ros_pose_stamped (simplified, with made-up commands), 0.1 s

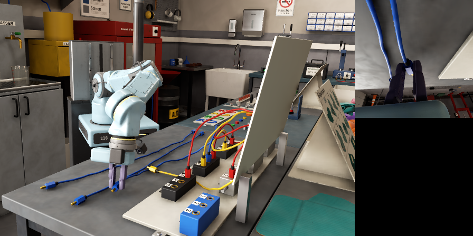R 776 -144 27, 18 -13 -97, 63 78 1, 15. Camera 1506 -349 393, -87 43 -24, 43 90 4
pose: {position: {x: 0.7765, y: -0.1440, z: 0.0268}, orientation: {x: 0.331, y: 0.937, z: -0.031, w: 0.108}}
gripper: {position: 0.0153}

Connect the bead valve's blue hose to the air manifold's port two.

pose: {position: {x: 0.7460, y: -0.1535, z: 0.0623}, orientation: {x: 0.386, y: 0.920, z: -0.024, w: 0.071}}
gripper: {position: 0.0004}
